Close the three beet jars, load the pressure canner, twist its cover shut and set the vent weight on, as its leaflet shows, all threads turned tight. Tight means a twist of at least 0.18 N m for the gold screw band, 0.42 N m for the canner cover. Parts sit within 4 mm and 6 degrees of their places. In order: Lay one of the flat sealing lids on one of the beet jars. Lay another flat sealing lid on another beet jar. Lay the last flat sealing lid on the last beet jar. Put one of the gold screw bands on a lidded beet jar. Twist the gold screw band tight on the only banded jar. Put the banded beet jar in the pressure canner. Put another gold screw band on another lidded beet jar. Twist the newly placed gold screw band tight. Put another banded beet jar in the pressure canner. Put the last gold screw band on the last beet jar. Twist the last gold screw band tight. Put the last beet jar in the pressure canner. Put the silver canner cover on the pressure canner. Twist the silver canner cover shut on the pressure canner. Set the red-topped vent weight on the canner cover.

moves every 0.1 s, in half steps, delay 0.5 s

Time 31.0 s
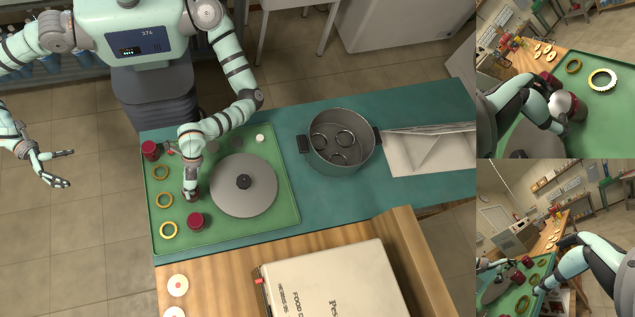C567 R380725339596528505506500400080t513490603i518589604m503590605e296719421 L467752332493600502494498600032t512491591i513430592m505463559e517732406

L503478505
L505460513499500503500
L519458542497500515500
L534468573493500529500
L543492593494502531500
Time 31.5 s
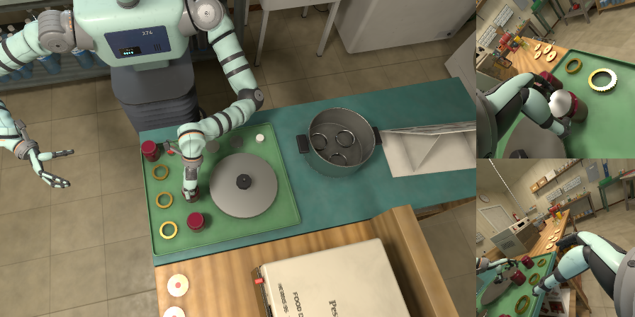C567 R380725339596528505506500400080t513490603i518589604m503590605e296719421 L467752332493600502494498600040t512497597i513424598m505463562e517732406

L546516603497502527500
L544528604496502525500e549548624
L541532601496502525500e537548635
L539536598498502524500e527536641
